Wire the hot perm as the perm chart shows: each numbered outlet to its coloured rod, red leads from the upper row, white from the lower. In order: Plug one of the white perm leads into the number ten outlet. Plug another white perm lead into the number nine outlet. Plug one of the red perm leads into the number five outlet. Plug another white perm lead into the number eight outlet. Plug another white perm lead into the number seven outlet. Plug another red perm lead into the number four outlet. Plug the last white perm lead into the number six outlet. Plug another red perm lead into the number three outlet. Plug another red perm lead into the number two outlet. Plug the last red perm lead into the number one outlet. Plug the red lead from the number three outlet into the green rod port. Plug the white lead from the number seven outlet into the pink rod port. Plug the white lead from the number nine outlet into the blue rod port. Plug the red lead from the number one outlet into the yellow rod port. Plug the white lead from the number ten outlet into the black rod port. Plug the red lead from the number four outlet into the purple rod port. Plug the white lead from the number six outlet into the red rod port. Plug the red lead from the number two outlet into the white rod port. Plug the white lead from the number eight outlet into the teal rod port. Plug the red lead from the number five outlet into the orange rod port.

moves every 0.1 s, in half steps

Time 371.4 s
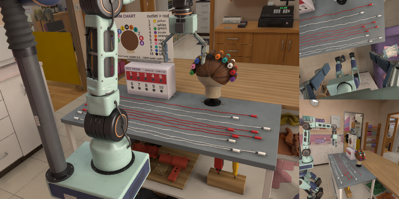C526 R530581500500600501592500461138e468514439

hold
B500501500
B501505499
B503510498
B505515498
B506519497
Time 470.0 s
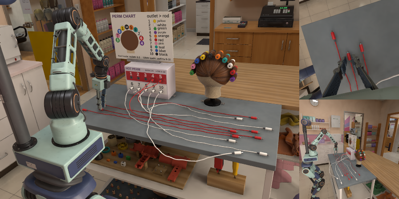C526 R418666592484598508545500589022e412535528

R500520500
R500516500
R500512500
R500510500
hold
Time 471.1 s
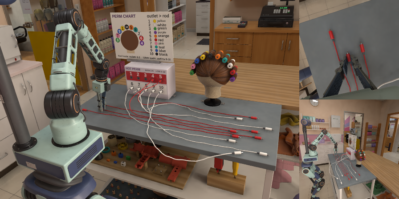C526 R418670592485599508545500589012e413536530

R500504500499500502500
hold
hold
R504482499500506500500
R510462501500514500500
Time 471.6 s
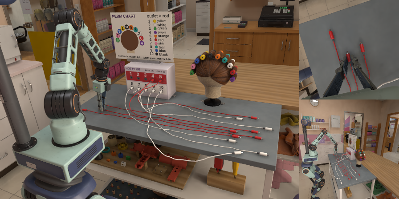C526 R418669592484598508547500588012e413536529

R515454504500524500500
R521458506498532499500
R527466507498536499500
R533468509500536500500
R535472507500536500500
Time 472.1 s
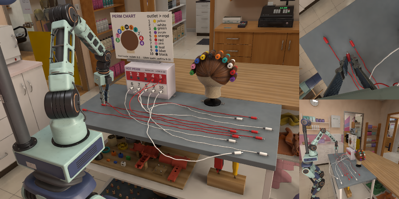C526 R424659593487598512568500573012e411531523

R537474508501536498500
R539480508501536498500
R541482509500538500500e490500499
R541484511500536500500
R541484511498536499500
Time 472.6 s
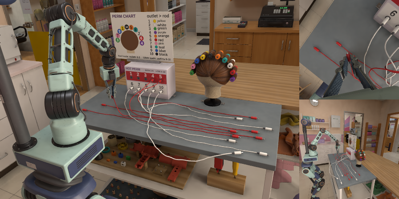C526 R434652595492598516589500545012e410530522

R543486509499536498500
R545488508501536498500
R543488509500536500500
R543488509500536500500
R545490510501536498500
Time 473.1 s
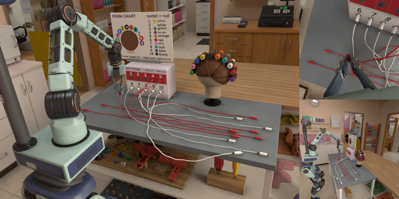C526 R446648598498599517599500512012e410532524

R545490510501538498500
R543492509500536500500
R543492509500536500500
R543492509501536498500
R543492509502536499500
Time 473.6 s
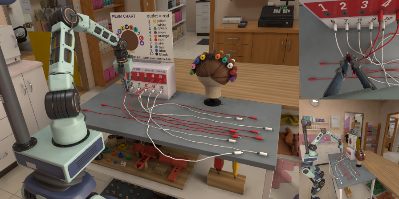C526 R459646601505598517596500474012e410535528

R537492508502530501500
R531492506500524500500
R528490505501516498500
R520490503500508500500e500508508
R512492501
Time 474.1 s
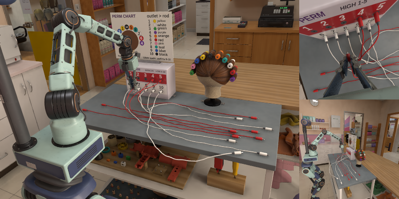C526 R468643602508598516589500455012e410537531

hold
hold
hold
hold
hold
hold
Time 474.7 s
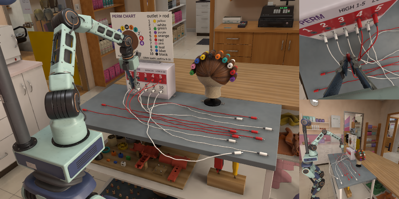C526 R468643602508598516589500455012e410538531

R514494516
R528490534
R534490544
R535490548
R531492546
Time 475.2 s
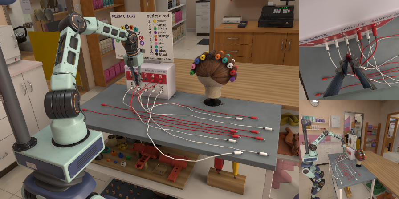C526 R474640610508598515589500455012e415544537

R526498542
R518500534
R514500526
R511500521
R510500517
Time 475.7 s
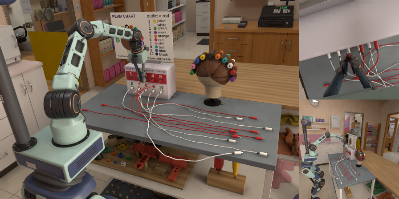C526 R479640619508598516589500455012e421551542

R507500514
R507500512
R509500515
R508498517504500499500
R509498519
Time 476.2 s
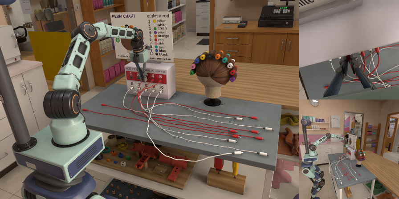C526 R481640623508599515589500455012e424555544

R511498521505500497500
R509498521
hold
R507498514
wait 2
R504498509502500499500
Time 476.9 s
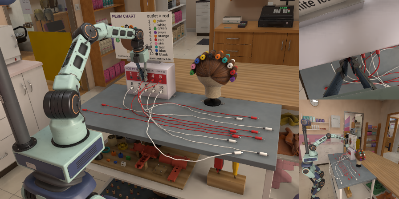C526 R482640624508598515589500455012e424556545

R503500505502500501510
R501500504
R500500500500500500500
hold
hold
hold
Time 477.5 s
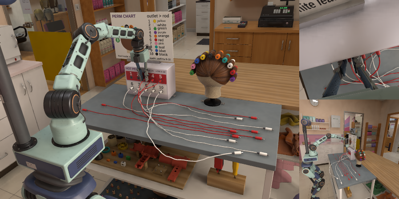C526 R482640624508598516589500455022e425556545

R494472492500498500500
R488448482500492500500
R479442476501480498500e480458474
R469454475500470500500e479458472
R457472476500464500500
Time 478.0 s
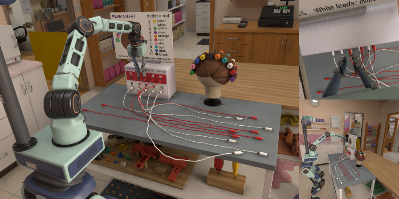C526 R477629620506598517595500468022e421547539

R448488476498462499500
R442500478498462499500
R439510480498464501500
R442518483499464502500
R442522485500464500500
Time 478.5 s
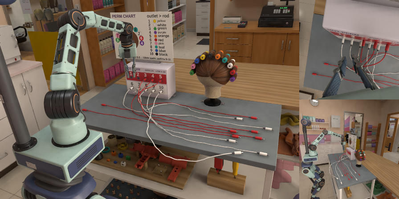C526 R462629614500598518600500503022e416538531

R441524487500464500500
R443524487498464499500
R445528488498462501500
R443530489499462502500
R445530490500464500500
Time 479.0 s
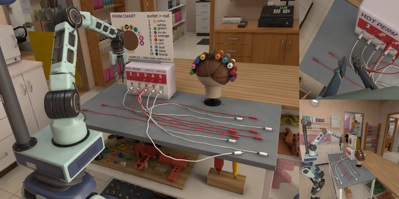C526 R448636611494598516594500534022e413535528

R447530490500464500500e488500499
R446534492499464502500e489502503
R448536493499464502500
R449536491500462500500
R449538491500462500500
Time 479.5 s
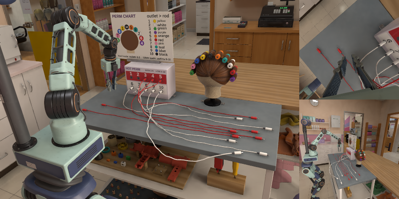C526 R432646608489599513574500567022e411535528

R450540493500464500500
R456542493500466500500
R463542492499468502500
R472538497499476502500
R482536497500486500500
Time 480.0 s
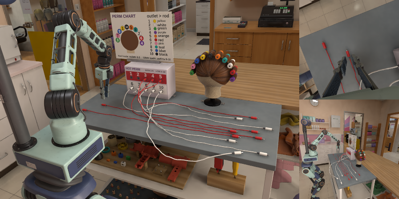C526 R422656606485599509552500585022e411538532

R488530499500494500500
R496516499
hold
hold
hold
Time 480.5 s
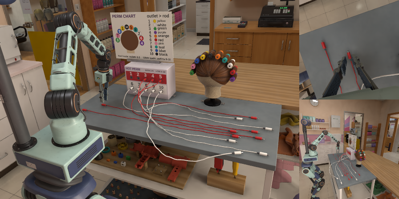C526 R420661606485599508548500588022e411540534

hold
R500512500500498500500
R500526500
R499530502500498500500
R500524500
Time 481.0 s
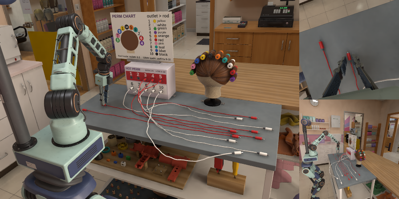C526 R419666606485599508547500588022e411542536

R501520498
R500518500
R499512502
R500510500e495506503
Re495504503
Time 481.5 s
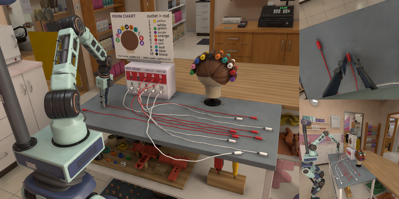C526 R420670606485598508547500588022e412544537

R501506498500498500478
hold
hold
R499504498
hold
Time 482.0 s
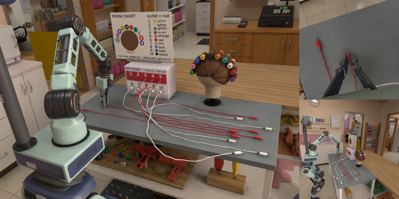C526 R420670606485598509546499589012e411544537

hold
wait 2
R502484499500508500500
R504464499500516500500
R510456501500524500500
R512464501498530499500
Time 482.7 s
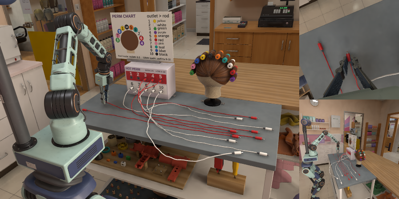C526 R421664606486598510556499583012e410541534

R516468502498536499500
R518472501500536500500
R522472502500536500500
R526474503500536500500
R526478503498536499500
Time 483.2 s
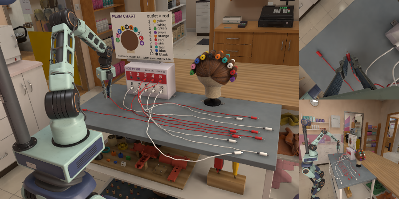C526 R426656607489598514579500562012e408537530

R528480503498536499500e485496496
R530482504500536500500e486498496
R531484502501536498500
R533484500501536498500
R532484502500536500500
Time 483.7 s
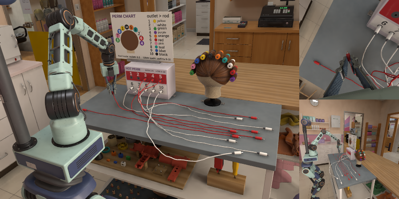C526 R434651607495598517596500528012e405536529

R534486503500536500500
R534490503500536500500
R532490502501536498500
R534490503501536498500
R534490503500536500500
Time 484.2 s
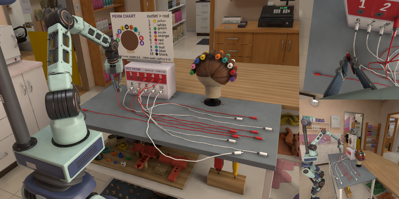C526 R444647608501598518600500494012e404537529

R534490503500536500500
R535492501498536499500
R531492500498534499500
R531492502501530498500e491512510
R524492502501524498500e492510508
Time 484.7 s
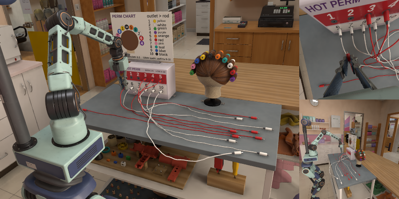C526 R453645608507598516592500462012e403539532

R520490503500514500500e498506506
R518488501500506500500
R511492499
hold
hold
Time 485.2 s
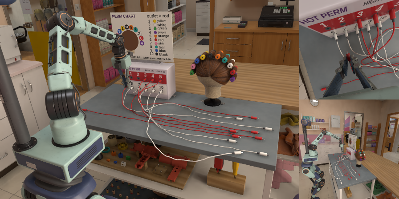C526 R456643608508598515590500455012e403540533

hold
hold
hold
hold
R514494516
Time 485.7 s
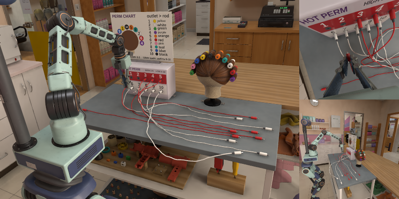C526 R456643609508598515590500456012e403540533

R529488532
R536490545499502502500
R537492549
R531494547
R524496542
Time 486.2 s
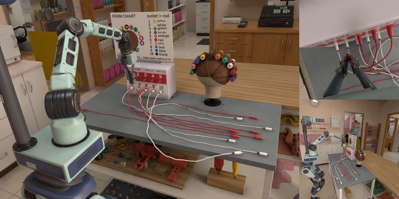C526 R465640620508599515589500455012e411548541

R518498534
R514500526
R511500521
R508500519
R507500514
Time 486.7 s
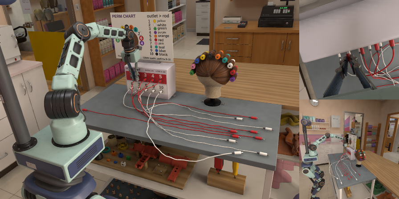C526 R469640627508599515589500455012e416555545

R507502512502500501500
R508500517
R509500519502500499500
R511500521505500497500
R510500523
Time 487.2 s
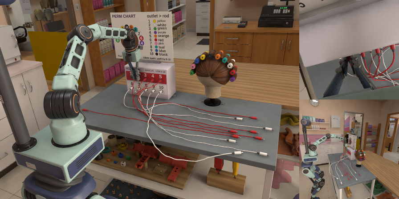C526 R470639629507599515589500455012e418557546

R508500517
hold
hold
hold
hold
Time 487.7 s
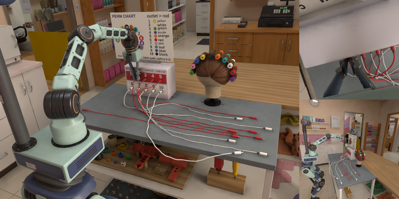C526 R470640630507599515589500455012e419558547

R506500510
R503500505502500499510
R501500502
R500500500
hold
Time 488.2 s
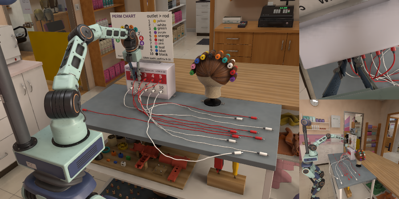C526 R470640630508599515589500455022e418557546

R500500500500500500500
hold
hold
hold
R494470490500496500500
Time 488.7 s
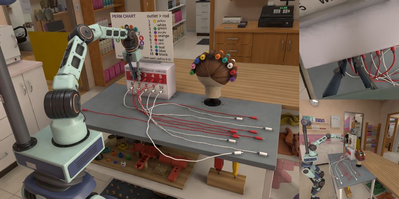C526 R470639630508599515589500455022e418557546

R487444480500492500500e483464479
R471440470500480500500
R457454468500468500500
R445472465500462500500
R435488462498462499500
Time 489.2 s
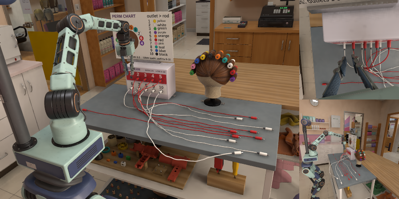C526 R459627621503598518598500480022e412544537

R431502465498462499500
R432512468498462499500
R432518468498460499500
R432520470499462502500
R429522471499462502500e482480475
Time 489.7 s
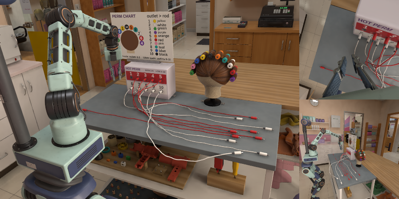C526 R440631612497598518599500516022e406534527

R431524471498462499500e481486478
R432526474498462499500e486486482
R434526474499462502500e490488483
R434530474499462502500
R432532474500462500500
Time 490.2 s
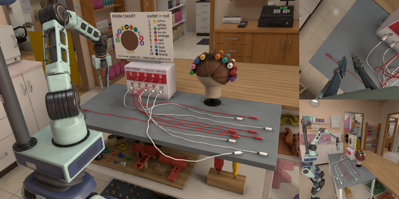C526 R424638605492598516588500547022e402530521

R434532474500462500500
R434534474499462502500
R436534477499462502500
R436538475500462500500
R438540475500462500500
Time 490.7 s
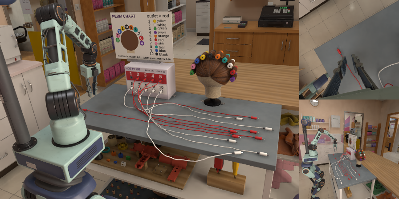C526 R406648599487598512565500576022e400530520

R442542478500464500500
R451542483499468502500
R460542485499474502500
R474538489500484500500
R485530494500492500500
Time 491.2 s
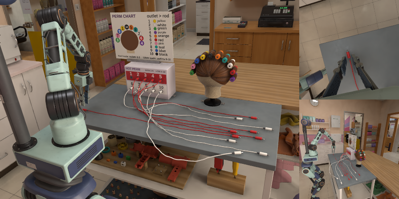C526 R393659594485598508543500591022e398533524

R494516498
R500506500
hold
hold
hold
R498512499500502500500
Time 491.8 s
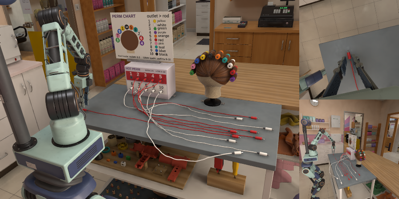C526 R393662594484598507541500591022e398534525

R499524498e491510512
R499530498500502500500
R500526500500502500500
R502520501
R502516501
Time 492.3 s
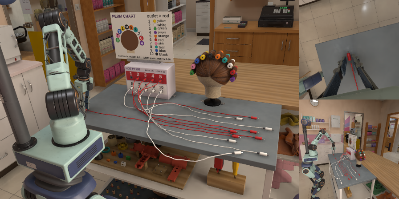C526 R392668594484598507543500590022e397537528

R500512500
R498510499
hold
hold
R499504498500500500490
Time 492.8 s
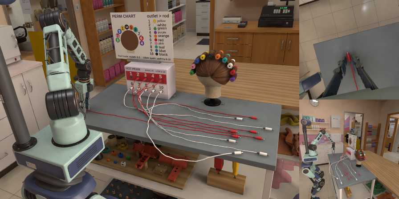C526 R393670594485598508543500590021e397537529

R499504498500500500490
R498504499499500502490
R500504500499500502485
hold
hold
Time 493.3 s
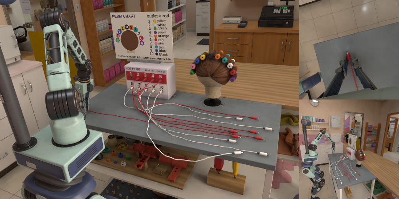C526 R393670594484598508543500590012e398537529

hold
hold
R504480501498508499500
R509460504498516499500
R517452507500524500500
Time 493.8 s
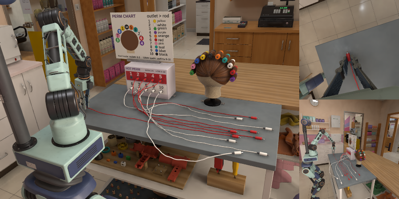C526 R394664594485598509550500586012e397535527

R525458509500532500500
R530464512500536500500
R533470515501536498500
R537474516501536498500
R541476517500538500500
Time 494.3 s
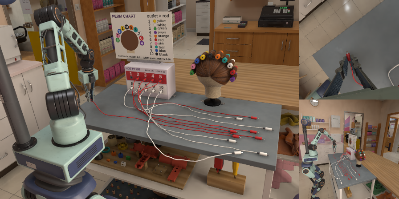C526 R403655598489598514577500564012e397531522

R541478517500538500500
R541480517500536500500e490504499
R543482516498536499500e489506503
R543486516499536498500
R545488518501538498500
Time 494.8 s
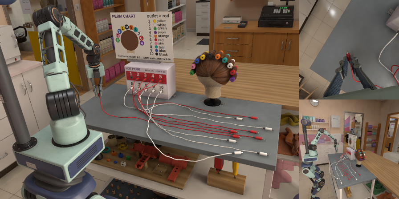C526 R415650602494599516594500534012e396532522

R543488518500538500500
R545488518500536500500
R545490518501536498500
R545490518502538499500
R545490518502538501500
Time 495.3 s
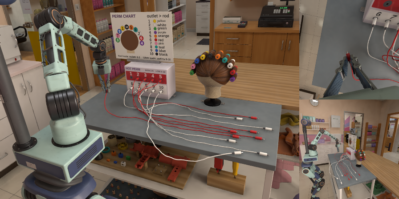C526 R426647607500598518600500502012e395535525

R547490519500538500500
R545492516500536500500
R545492518501536498500
R543492516501536498500
R538494514500530500500
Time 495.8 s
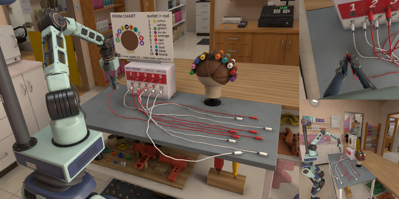C526 R439645612506598517594500465012e395539530

R532492511500524500500e497518518
R526490511501516498500
R518490509501508498500
R514492504
hold
